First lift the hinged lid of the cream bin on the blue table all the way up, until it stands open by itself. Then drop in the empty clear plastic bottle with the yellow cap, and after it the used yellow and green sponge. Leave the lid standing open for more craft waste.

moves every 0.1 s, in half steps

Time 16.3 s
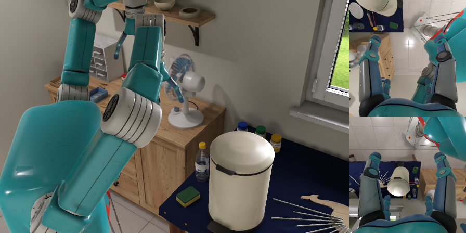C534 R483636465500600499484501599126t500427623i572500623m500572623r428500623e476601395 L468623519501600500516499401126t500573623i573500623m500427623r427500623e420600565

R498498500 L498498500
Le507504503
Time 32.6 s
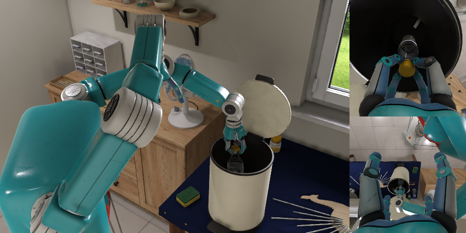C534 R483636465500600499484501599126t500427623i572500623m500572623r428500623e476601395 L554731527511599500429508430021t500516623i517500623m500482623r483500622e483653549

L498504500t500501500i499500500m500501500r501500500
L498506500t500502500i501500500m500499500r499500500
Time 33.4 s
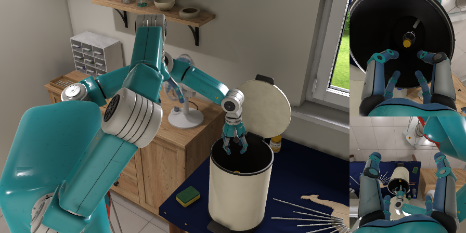C534 R483636465500600499484501599126t500427623i572500623m500572623r428500623e476601395 L552725526510599500428508431063t500539623i537500624m500462624r463500624e482650549

L448436489t500526500i527500500m500472500r472500500
L422458493500500502500t500527499i528500499m500472499r471500499
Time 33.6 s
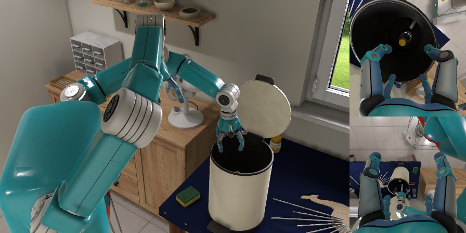C534 R483636465500600499484501599126t500427623i572500623m500572623r428500623e476601395 L546719525510600500428507431098t500555624i554500624m500445624r445500624e479643552

L403482500501502504500t500522499i523500499m500478499r477500499
L394500505e452454547
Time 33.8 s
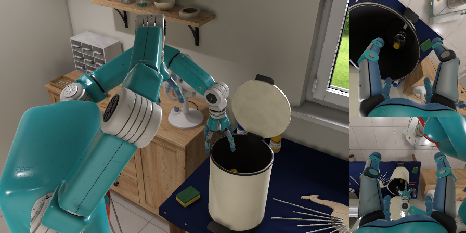C534 R483636465500600499484501599126t500427623i572500623m500572623r428500623e476601395 L535718525509600500427507432126t500570623i570500624m500430623r430500623e474637557

L392510510499502504500e452462545
L395522513e458476543
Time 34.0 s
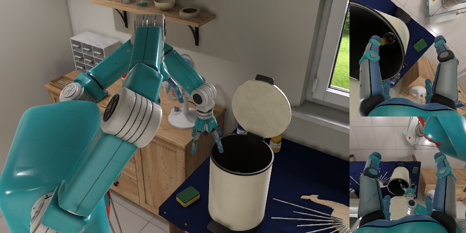C534 R482636465500600499484501599126t500427623i572500623m500572623r428500623e476601395 L523720526508600500426506432126t500573623i573500623m500427623r427500623e468633562

L401536516501502504500
L418556520501502504500
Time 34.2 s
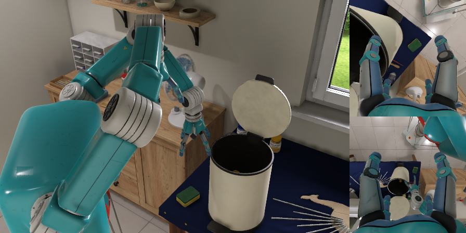C534 R482636465500600499484501599126t500427623i572500623m500572623r428500623e476600395 L513725528507600500426505433126t500573623i573500623m500427623r427500623e464631567

L439574523499502504500
L461588526e506554525
